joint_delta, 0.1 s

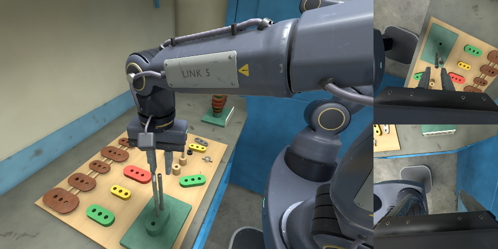R joints -3 -30 -3 113 -22 97 -2, 199 -320 289, 0 0 -100, 0 -100 0, 110. L joints -4 13 3 96 -22 74 -59, 430 239 203, 0 0 -100, 95 30 0, 24. Torso joints 500. Base. Camera 250 502 534, 34 -76 -56, -91 -42 2

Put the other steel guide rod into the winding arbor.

L462517524460501544517503 B500500500
